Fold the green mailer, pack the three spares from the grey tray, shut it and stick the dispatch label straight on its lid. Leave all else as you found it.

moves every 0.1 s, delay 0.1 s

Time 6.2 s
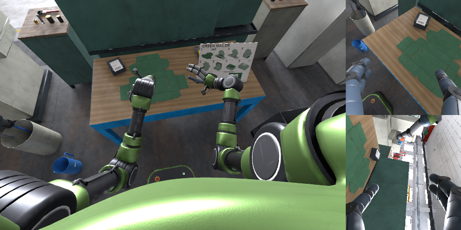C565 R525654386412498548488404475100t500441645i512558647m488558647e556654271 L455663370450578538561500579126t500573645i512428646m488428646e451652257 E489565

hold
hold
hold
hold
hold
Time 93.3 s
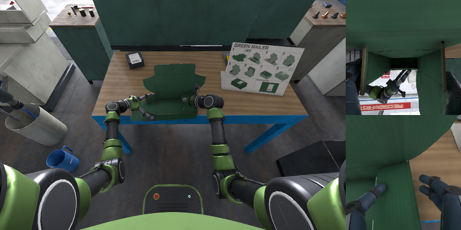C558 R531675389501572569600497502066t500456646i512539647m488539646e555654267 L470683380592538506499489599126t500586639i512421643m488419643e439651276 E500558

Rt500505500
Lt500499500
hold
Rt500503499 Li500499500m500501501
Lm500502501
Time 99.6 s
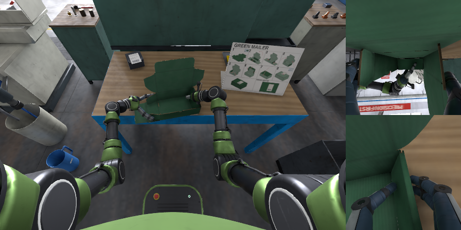C558 R535683399492579560600503509025t500478645i512520647m488522647e557650281 L469683379592539506498489599126t500586639i512416640m488416641e439651275 E500558

R500500499m500499500
R500502500500498500500i500500499
R501505501499495500500i500501500m500501500 Lt500499500
R501508502499493500500t500499500i500502501m500502500
R501509502498492500500t500499500
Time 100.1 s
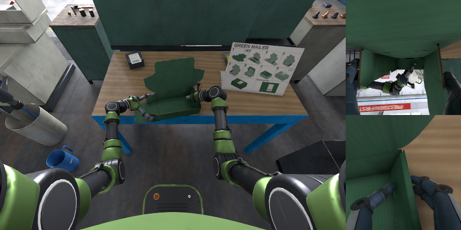C558 R535684399490580560599503512027t500477645i512520647m488522647e557649282 L469683379592539506498489599126t500586639i512416640m488416641e439651275 E500558

R502510502498492500500 Lt500499501
R502509502498492500500
hold
R501503501t500499501i500494499m500495500
R502501500500499500500i500492499m500494500 Lt500500499
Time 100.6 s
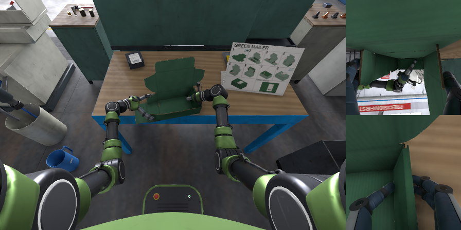C558 R535688400484581556597503522030t500475645i512522648m488524647e558647286 L469683379592539506499489599126t500585640i512416640m488416641e439651275 E500558

R504501500t500499500i500497499m500494499
Rm500493499
R502500500m500494499
Ri500499500m500499500
Rt500512497i500491497m500493497
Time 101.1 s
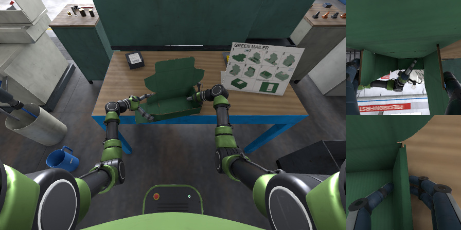C558 R536688401484581556597503523027t500473645i512518647m488517647e558647287 L469683379592539506499489599126t500585639i512416640m488416641e439651275 E500558

Rt500524491i500482493m500484493
Rt500531485i500476489m500477489
Rt500528487
Ri500477490m500477490
Rt500521491
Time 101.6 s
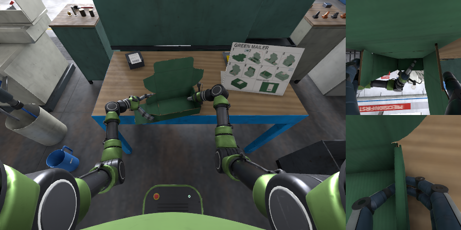C558 R536688401484581556597503523004t500488641i512508643m488508643e558647287 L469683379592539506499489599126t500585639i512416640m488416641e439651275 E500558

Ri500483493m500483493
Rt500512496i500488496m500488496 Lt500510493i500490493m500489492
Rt500510497i500490497m500490497 Lt500518488i500482488m500479485
Ri500490496m500490496 Li500483489m500482487
Rt500513495i500488495m500488495 Lm500490493
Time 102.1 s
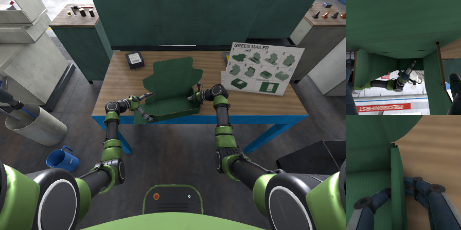C558 R536688401484581556597503523004t500486642i512507644m488508644e558647287 L469683379592539506499489599126t500597631i512404633m488402632e439651275 E500558

Lm500498498
Lm500499499
hold
Lm500499499
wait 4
L493498497
L480497494
L468495492
L461495491
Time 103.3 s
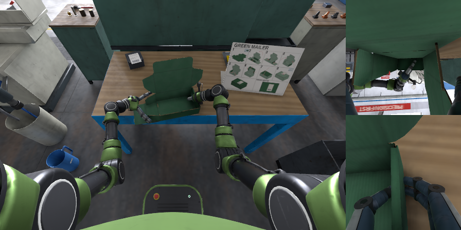C558 R536688401484581556597503523004t500486642i512507644m488507644e558647287 L467682379592539506499489599126t500603627i512398629m488399629e438651275 E500558

L459494490
L459494490
R500499497 L467491489503501506500
R499499494500502500500 L482485487508504517500
R499499491500503500500 L497479485513506527500
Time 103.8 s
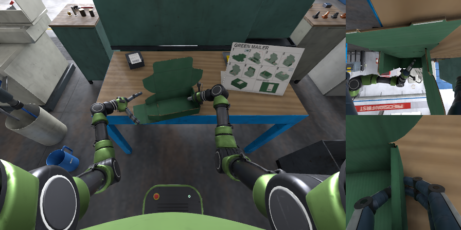C558 R536688401484581556597503523004t500486642i512507644m488507644e559647286 L451680375591540506499488599126t500603627i512398628m488399629e434651274 E500558

R499499489500504500500 L505476484516508532500
R499499488500505500500 L511475484516509534500
R499499488500505500500t500514495i500487494m500487494 L516477484515510535500
R498499489500505500500 L522479485514511535500
R498499489500504500500 L526481486513512535500
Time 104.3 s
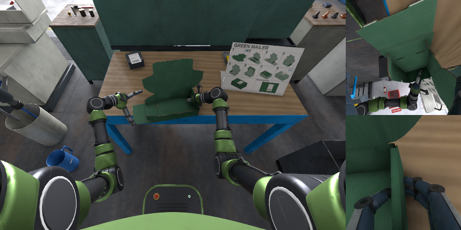C558 R535688397488581557598503517004t500486643i512507644m488508644e558649282 L452672369567574509518472594126t500603627i512398628m488399629e438654267 E500558

R498499489500505500500 L530482488512513535500
R499499489500505500500 L535486489511514535500
R499499489500505500500 L539491491509515535500
R499499488500504500500 L542497494507516535500
R498499489501504500500 L543502496505516535500
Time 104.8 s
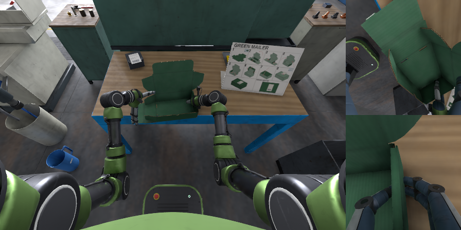C558 R535688393492581558599503511004t500486643i512507645m488508645e557651276 L464667365525596515550475583126t500603627i512398628m488399629e445655264 E500558

R498499489501505500500 L544506499503516536500
R498499489500505500500 L545510500501515536500
R498499489500505500500 L545513502500515536500
R499499490 L537512502499512530500
L523507501500508519500
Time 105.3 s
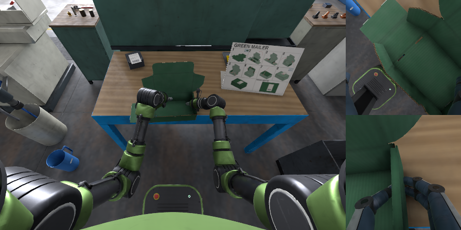C558 R534688389496581558600503504004t500486643i512507645m488508645e556653271 L481670365477596518573505568126t500603627i512398628m488399629e455653269 E500558

hold
hold
L499499499500500500500
R499499499
Rt500512496m500487495 L499503498
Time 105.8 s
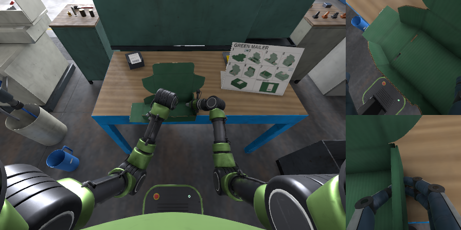C558 R534688387496581558600503502004t500486643i512507645m488508645e556654269 L486672365463591519576518563126t500603627i512398628m488399629e459652272 E500558

Rt500509497i500490496m500490496 L499518497500498500500
Rt500506498i500492497m500492497 L498536495500497500500
Rt500505499i500494498m500493498 L498546495500497500500
Rt500504500m500494498 L499547495
Rt500503500i500495498m500495498 L499539497
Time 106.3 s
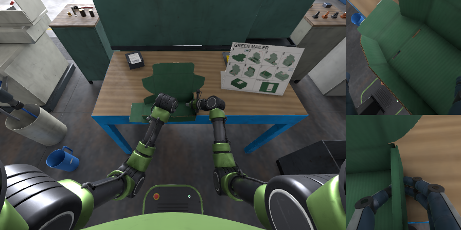C558 R534688387496581558600503503005t500485644i512507645m488508645e556654269 L486681365462591518574518565126t500603627i512398628m488399629e458653269 E500558

Rt500503499i500496498m500496498 L499530498
Rt500505499i500495498m500494498 L499523500
R500498500501500501500m500495498 L499520499500502500500
R499497502506499502500m500494498 L497518500499504501500
R500497505512496503500t500505498i500493497m500493497 L497515502497505502500
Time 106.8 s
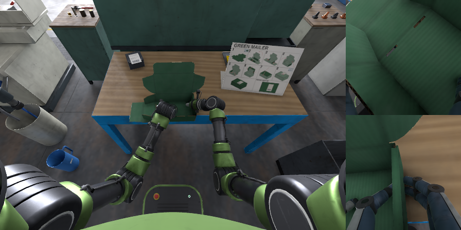C558 R534688388496581559600503503006t500485645i512508646m488508646e556654270 L486692365465591520574514565126t500604625i512398628m488399629e456654265 E500558

R500496508517494504500t500505498i500492497m500492497 L497513503496506504500t500497502
R500495509520494504500i500491496m500491496 L497511503495507505500t500496503
R500494510521494505500 L496511502495508506500t500496503
R500494510521494505500i500492497m500492497 L495511501494509506500
R500493511521494505500t500506498i500493497m500493497 L494512500494509506500
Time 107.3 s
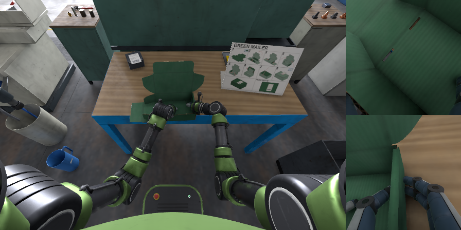C558 R534688390488567573599507510005t500485645i512507646m488508646e557655265 L485693368469591526579510561126t500603627i512397628m488399629e454654265 E500558

R500494511520494504500 L494512501493509506500
R500495509515496503500 L495512500493508506500i500501501
hold
hold
hold
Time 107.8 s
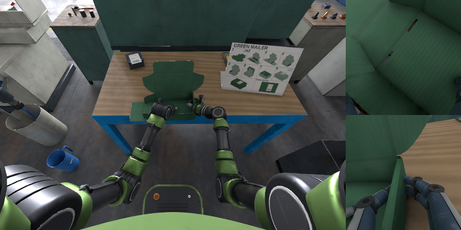C558 R534685394481550585598508517005t500486645i512508646m488508646e557655264 L484693369469591528582510557126t500603626i512397628m488399629e454654266 E500558

hold
hold
R500503505 Li500502501
R500506506
R500509507
R499512508
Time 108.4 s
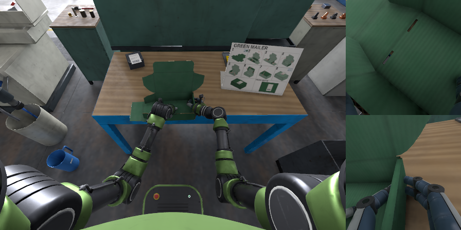C558 R534685394481549585598508517005t500486645i512508646m488508646e557655264 L484693370469591528582510557126t500603626i512400630m488399629e454654266 E500558

R499515510t500507497i500493498m500494498 Li500498498
R499517510504496501500 Lt500497502i500497498
R499517510 Li500496497
Li500496497
hold
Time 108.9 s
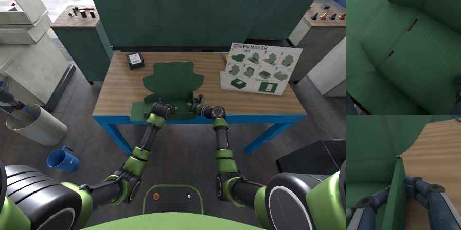C558 R534686396481549585598509517005t500486644i512508646m488509646e558655267 L484693371469591528582511556126t500603626i512398629m488399629e455654268 E500558

hold
Li500498499
Rt500508497i500491497m500491497
R499508509t500517492i500484493m500484494
R499501509503496500500t500518491m500484493 Li500503502
R499499509500496500500t500507497i500494498m500494498 Li500504503
R499498508497497500500t500499500i500501500m500501500 Li500505504
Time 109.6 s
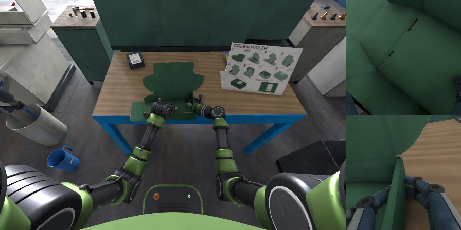C558 R534686396481549585598508517004t500487644i512508646m488508646e557655267 L484693370469591528582511556126t500603626i512394625m488399629e454654267 E500558

R499497506493499500500t500497500i500502500m500502500 Li500503502
R499496504491500499500t500496500i500504500m500504500 Lt500497502
R499496502489500498500t500496500i500504500m500504500
R499497500489501498500t500488501i500516500m500515500
R499497499489501498500t500488501i500516500m500516500 Li500499499
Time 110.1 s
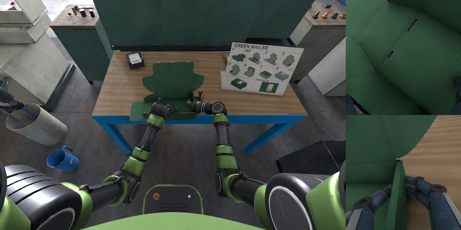C558 R533685396481558579598508517012t500483644i512512646m488512646e557654269 L484693369469591528582510556126t500603627i512400630m488399629e454654265 E500558

R499497499488502498500t500491501 Li500498499
R499497499488502498500 Li500498498
R499495499488502498500t500497500i500504500m500504500 Li500498498
R499481495490502497500t500489500i500511500m500511500
R500464490491503496500t500485500i500515500m500515500
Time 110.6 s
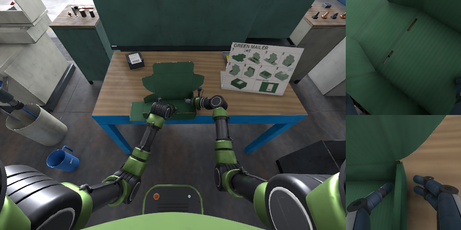C558 R533684395485571569599508513040t500471645i512528646m488528646e557653273 L484693369470591528582510556126t500603627i512399630m488399629e454654265 E500558

R504452484488503495500 Li500497498
R510452479484504495500i500508500m500508500 Li500496497
R522466478479504494500 Lt500498502
R532484480478504494500
R528501487483503495500
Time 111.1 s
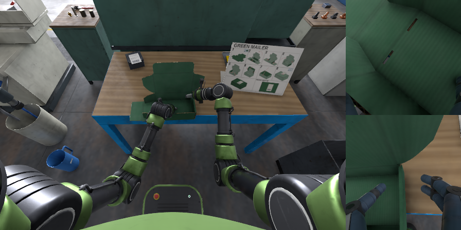C558 R536668389493583555600504508069t500457645i512542646m488542646e557651278 L484693369470591528582510556126t500603627i512396627m488399629e454654265 E500558

R517514493
R507519497 Li500501500
R502518499498500499500 Lt500495504
R500517499
R500516499 Li500498498
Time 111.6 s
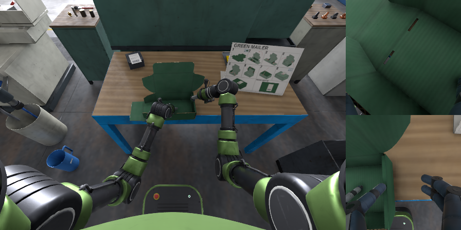C558 R543672385498591542600500505069t500456645i512543646m488543646e558650281 L484693369469591528582511556126t500605625i512399630m488399629e454654265 E500558

R500516499 Lt500495504
Rt500499501 Li500496497
Lt500495504i500496497
Rt500499502 Li500496497
hold
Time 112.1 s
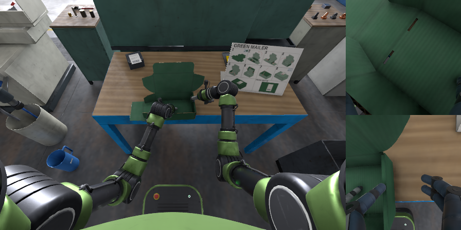C558 R543673386496590543600503505069t500456644i512543646m488543646e559650281 L484693370470591528582510556126t500604626i512398628m488399629e454654266 E500558

hold
Rt500499502 L501507496493497505500
L504500494493489505500t500494504
L507487492493484505500i500501501
L508474491495483505500t500495504i500502501
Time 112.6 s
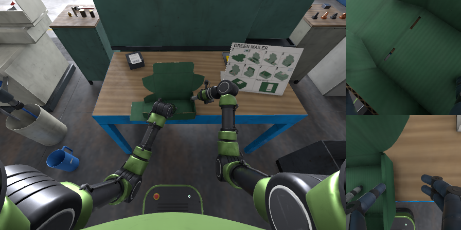C558 R543673386495590543600503505070t500456645i512543646m488543646e559650281 L484693369468592525579511560126t500603627i512395627m488399629e455654267 E500558

L507460492496485504500i500502502
L508449493498488503500t500503498
L505441495t500504497
R500512499t500495501i500504500m500504500 L500439497499497500500t500496502i500505503m500505503
R500501500t500491501i500507500m500507500 L485449496500505496500t500488508i500514508m500513508
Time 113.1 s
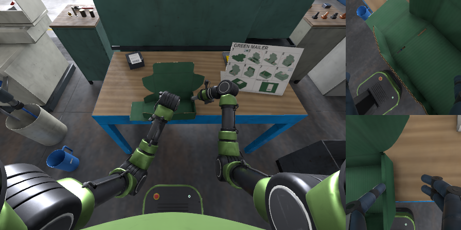C558 R543673385495590543600503505070t500456645i512543646m488543646e559650281 L487674365461591514565517574126t500601629i512397629m488399630e460652272 E500558

R500489500t500490501 L470462494501512493500t500488509i500513508m500513509
R498477501t500491501 L457474491503517490500t500488508i500512507m500512508
R494469501t500493500 L451479488504520489500t500487508i500511507m500511507
R483473498501500498500t500500499 L451485483503521489500t500487508i500512508m500514508
R471483496t500503499 L453491478503522491500t500489506i500511507m500513507
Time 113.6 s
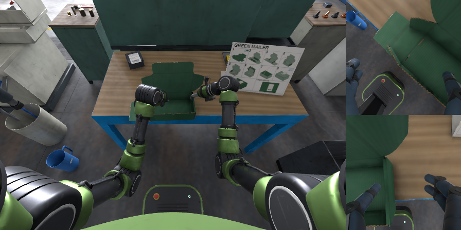C558 R543666385497591542600501505087t500445646i512549646m488549646e558649282 L474660361475594523580506560126t500582641i512415640m488416641e454653269 E500558

R462493495501500500500t500504499 L456500470501523495500t500490504i500510506m500511505
R457498496501500500500 L459509465501524497500t500489501i500511503m500510502
R455502495501500499500 L463519467500525499500t500487501i500511502m500513501
R455504494501500497500 L467528474500525499500t500489500i500513501m500512500
R456507493500500496500 L472538485500525499500t500489500i500512500m500511500
